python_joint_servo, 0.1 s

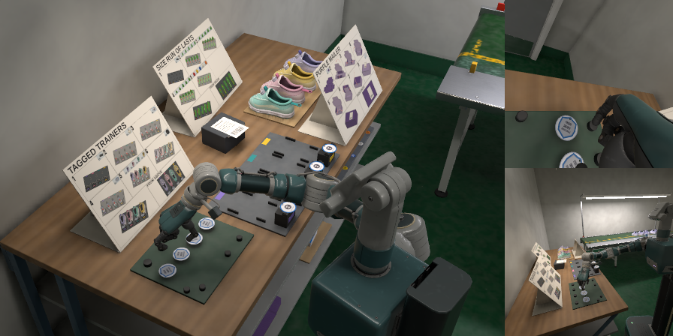R joints 68 19 -62 80 75 -70 -17, 599 73 914, 1 -1 -100, 36 93 -1, 35, tips 15 12 111, 15 82 112, 6 43 74, -9 40 66, -21 39 59. Torso joints 650. Base. Camera -296 718 2115, 52 -55 -65, -72 -69 0
arm.servo_j([1.184, 0.340, -1.080, 1.404, 1.306, -1.217, -0.300])
arm.gripper.move(0.035)
arm.move_thumb(0.015, 0.012, 0.111)
arm.move_index(0.015, 0.082, 0.112)
arm.move_middle(0.006, 0.043, 0.074)
arm.move_ring(-0.009, 0.040, 0.066)
arm.move_little(-0.021, 0.039, 0.059)
torso.move(0.650)
base.move(0.000, 0.000, 0.000)

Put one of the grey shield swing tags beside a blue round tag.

arm.servo_j([1.175, 0.243, -1.116, 1.285, 1.335, -1.172, -0.415])
arm.move_thumb(0.015, 0.013, 0.110)
arm.move_ring(-0.009, 0.040, 0.065)
